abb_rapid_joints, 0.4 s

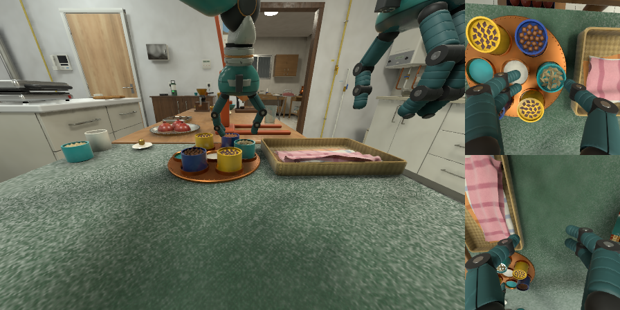R joints 108 81 -67 123 104 -92 -113, 424 -217 168, 0 0 -100, -100 -1 0, 71, tips 0 -45 145, 12 44 146, -12 44 147. L joints 127 33 -99 77 -83 67 -20, 596 -16 91, 23 -1 -97, -1 -100 1, 67, tips 0 43 146, 12 -42 147, -12 -41 147. Torso joints 397. Base. Head 0 22. Camera 190 0 181, 93 0 -38, 0 -100 0
T_ROB_R: MoveAbsJ [108.4,80.8,-66.9,122.5,103.8,-92.2,-112.6], vmax, fine, tool0;
T_ROB_R: g_MoveTo 71.3;
T_ROB_R: Set_thumb [0.0,-44.8,145.4];
T_ROB_R: Set_index [11.5,43.6,146.4];
T_ROB_R: Set_middle [-11.5,43.7,146.5];
T_ROB_L: MoveAbsJ [126.8,33.5,-99.4,77.5,-83.3,67.2,-20.2], vmax, fine, tool0;
T_ROB_L: g_MoveTo 67.1;
T_ROB_L: Set_thumb [0.0,42.7,145.5];
T_ROB_L: Set_index [11.5,-41.6,146.9];
T_ROB_L: Set_middle [-11.5,-41.3,146.7];
Set_torso [397.4];
Set_base [0.0,0.0,0.0];
Set_head [-0.1,22.0];

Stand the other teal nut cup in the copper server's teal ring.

T_ROB_R: MoveAbsJ [108.1,80.7,-67.1,122.5,103.5,-92.0,-112.6], vmax, fine, tool0;
T_ROB_R: g_MoveTo 71.9;
T_ROB_R: Set_thumb [0.0,-45.1,145.4];
T_ROB_R: Set_index [11.5,43.9,146.4];
T_ROB_R: Set_middle [-11.5,44.0,146.5];
T_ROB_L: MoveAbsJ [126.8,44.7,-101.2,86.3,-83.7,65.5,-22.9], vmax, fine, tool0;
T_ROB_L: g_MoveTo 67.9;
T_ROB_L: Set_thumb [0.0,42.9,145.5];
T_ROB_L: Set_index [11.5,-42.0,146.9];
T_ROB_L: Set_middle [-11.5,-41.7,146.7];
Set_torso [398.9];
Set_base [0.0,-0.1,0.0];
Set_head [0.0,21.9];
